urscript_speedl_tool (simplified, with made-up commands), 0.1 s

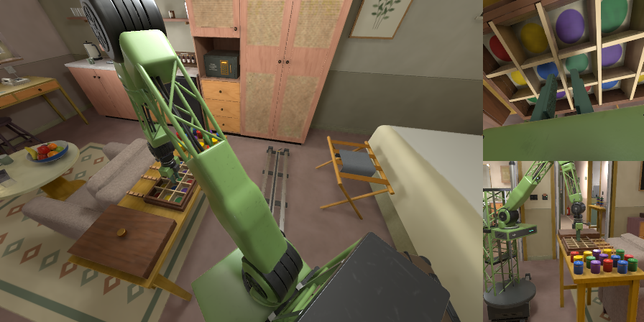R -366 707 571, 0 100 0, 25 0 97, 25. Base. Camera 754, 0 70 72, 100 0 0

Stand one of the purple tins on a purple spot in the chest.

speedl(in_tool([0.039, 0.163, -0.085, 0.01, 0.00, 0.34]), a=5)
rq_move(108)
set_base([0.000, 0.000, 0.00])
